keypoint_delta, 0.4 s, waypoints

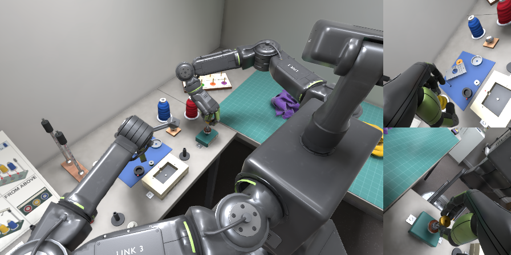R 80 668 676, 1 100 -2, 82 -1 -57, 17, tips 15 32 123, 24 64 125, 6 64 124, -10 43 56, -22 42 51. L -154 592 455, -1 100 0, 45 0 -89, 25, tips 17 -20 106, 17 -75 107, 6 -44 74, -10 -40 66, -21 -39 60. Base. Camera 782, 1 73 69, 100 -2 0

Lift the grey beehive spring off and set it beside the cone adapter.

R520473526519500500480501503t501513496i499494498m500493497r500500500l501499501 L500500500498500504502500496t499501500i500500500m500500500r500500500l501500500 B500500500
